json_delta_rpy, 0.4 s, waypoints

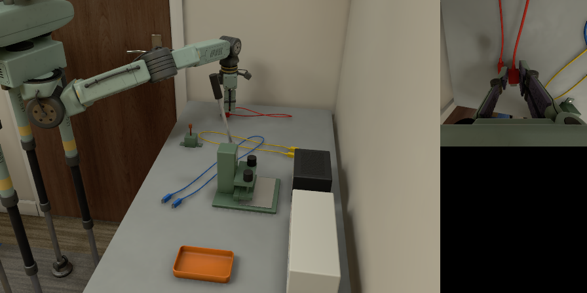R 540 585 63, 0 0 -100, 58 -81 0, 20. Base. Camera 1292 -790 815, -43 74 -51, 87 50 -1

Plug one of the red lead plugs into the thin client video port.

{"arm": {"position": {"x": -3.7, "y": -23.0, "z": 106.5}, "rotation": {"roll": -0.2, "pitch": -0.1, "yaw": 21.9}, "grip": 0.00}, "base": {"forward": -0.1, "left": -0.1, "turn_left": 0.0}}
